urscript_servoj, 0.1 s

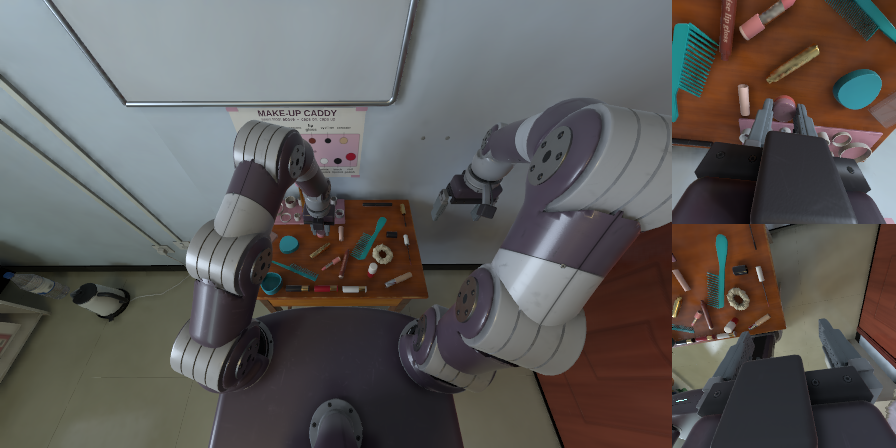R joints 21 5 19 107 0 50 -21, 377 -310 1027, 0 0 -100, 0 -100 0, 94. L joints -20 45 9 101 0 24 -164, 447 50 831, 1 -1 -100, 6 100 0, 32. Torso joints 686. Base. Head 0 57. Camera 13 -1 1548, 54 0 -84, 0 -100 0
servoj([0.3644, 0.0825, 0.3277, 1.8594, 0.0025, 0.8739, -0.3666]) # right
rq_move(0) # right
servoj([-0.3435, 0.7834, 0.1615, 1.7638, 0.0034, 0.4182, -2.8575]) # left
rq_move(168) # left
set_torso([0.686])
set_base([0.000, 0.000, 0.0000])
set_head([0.0009, 0.9985])

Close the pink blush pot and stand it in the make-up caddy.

servoj([0.3637, 0.0837, 0.3283, 1.8589, 0.0022, 0.8726, -0.3657]) # right
servoj([-0.3054, 0.6387, 0.1913, 1.9194, -0.0006, 0.3885, -2.7584]) # left
rq_move(195) # left
set_base([0.000, 0.000, -0.0001])
set_head([0.0026, 0.9973])
